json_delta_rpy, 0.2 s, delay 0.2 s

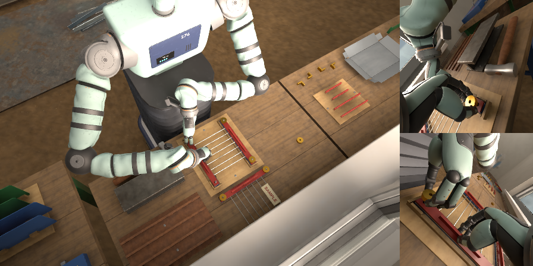R 416 -77 32, 0 1 -100, 1 100 1, 1, tips 13 30 104, 22 43 105, 4 44 105. L 317 -77 46, 1 0 -100, -90 43 -1, 17, tips 12 -24 104, 20 -54 105, 5 -52 105. Base. Camera 709 -263 1001, -37 22 -90, 52 85 0

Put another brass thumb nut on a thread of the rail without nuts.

{"right": {"grip": 0.00}, "left": {"position": {"x": 0.3, "y": 0.2, "z": -2.2}, "grip": 0.02}}
